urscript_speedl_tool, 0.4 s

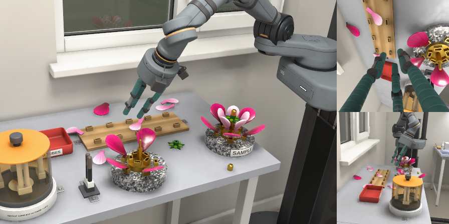R -57 594 1116, -37 90 24, 85 43 -30, 34. Base. Camera 746, 3 47 88, 100 -7 0

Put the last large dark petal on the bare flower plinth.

speedl(in_tool([0.105, -0.110, 0.066, 0.21, -0.07, 0.67]), a=5)
rq_move(206)
set_base([0.000, 0.000, 0.000])
